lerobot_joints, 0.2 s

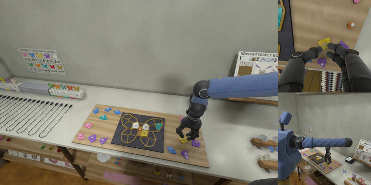R joints 104 74 -127 131 -69 -13 -104, 485 -446 73, 1 0 -100, -40 -92 0, 12, tips 0 -18 176, 15 17 178, -15 17 178. Torso joints 780. Head -17 38. Camera 137 -34 788, 75 -23 -62, -29 -96 0
{"j1.pos": 104.1, "j2.pos": 74.1, "j3.pos": -127.1, "j4.pos": 130.7, "j5.pos": -69.2, "j6.pos": -12.9, "j7.pos": -103.6, "grip.pos": 8, "thumb_x.pos": 0.0, "thumb_y.pos": -17.8, "thumb_z.pos": 176.3, "index_x.pos": 15.2, "index_y.pos": 17.2, "index_z.pos": 177.9, "middle_x.pos": -15.2, "middle_y.pos": 16.6, "middle_z.pos": 177.7, "t1.pos": 779.7, "pan.pos": -17.1, "tilt.pos": 38.3}

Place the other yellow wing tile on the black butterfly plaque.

{"j1.pos": 102.9, "j2.pos": 74.0, "j3.pos": -126.5, "j4.pos": 130.4, "j5.pos": -69.0, "j6.pos": -13.3, "j7.pos": -103.8, "grip.pos": 8, "thumb_x.pos": 0.0, "thumb_y.pos": -17.5, "thumb_z.pos": 176.3, "index_x.pos": 15.2, "index_y.pos": 17.4, "index_z.pos": 177.9, "middle_x.pos": -15.2, "middle_y.pos": 16.4, "middle_z.pos": 177.7, "t1.pos": 778.7, "pan.pos": -17.0, "tilt.pos": 38.3}
